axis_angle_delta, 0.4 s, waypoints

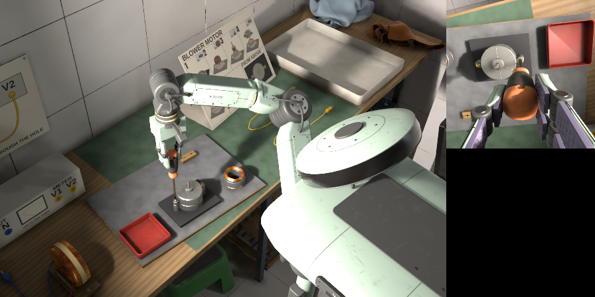R 633 111 1109, 0 1 -100, 12 99 0, 31. Base. Camera -247 676 2148, 54 -47 -70, -65 -76 0

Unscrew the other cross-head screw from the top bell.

position: -0.1 -0.2 0.0; rotation: 0.00 0.00 -1.00 55.0; gripper: 2.2
base: 0.0 0.0 0.0
